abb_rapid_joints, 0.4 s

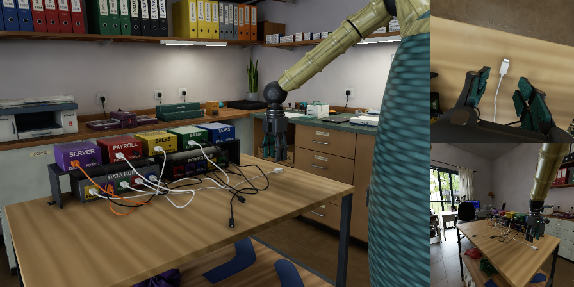R joints 157 50 -6 110 -59 -51 131, 607 -556 73, -1 0 -100, -90 44 1, 58. Torso joints 608. Base. Camera 132 565 398, 54 -81 -23, -84 -55 -2
MoveAbsJ [157.1,50.3,-6.1,110.0,-58.8,-51.1,130.8], vmax, fine, tool0;
g_MoveTo 58.0;
Set_torso [608.0];
Set_base [0.0,0.0,0.0];

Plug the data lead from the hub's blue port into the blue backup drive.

MoveAbsJ [154.6,51.0,-5.6,109.9,-60.5,-49.3,131.4], vmax, fine, tool0;
g_MoveTo 32.0;
